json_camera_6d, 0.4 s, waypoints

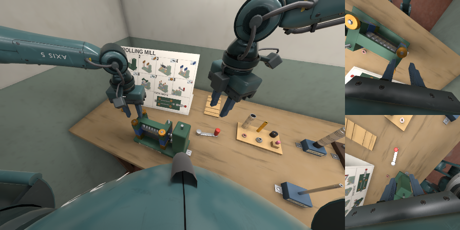R 140 -23 346, 0 66 75, 39 69 -61, 37. L -149 -3 449, 0 67 74, -100 -6 5, 35. Base. Head 4 48. Camera 474, 0 -67 -74
{"right": {"position": [0.140, -0.023, 0.346], "rotation": [0.922, -0.290, 0.256, 0.387, 0.691, -0.610], "gripper": 0.037}, "left": {"position": [-0.149, -0.003, 0.449], "rotation": [-0.079, 0.739, -0.669, -0.997, -0.059, 0.052], "gripper": 0.035}, "base": [0.000, 0.000, 0.000], "head": [0.068, 0.839]}

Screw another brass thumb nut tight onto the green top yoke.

{"right": {"position": [0.140, -0.023, 0.346], "rotation": [0.922, -0.290, 0.256, 0.387, 0.691, -0.611], "gripper": 0.037}, "left": {"position": [-0.154, -0.027, 0.470], "rotation": [-0.078, 0.740, -0.668, -0.997, -0.059, 0.051], "gripper": 0.035}, "base": [0.000, 0.000, 0.001], "head": [0.068, 0.837]}
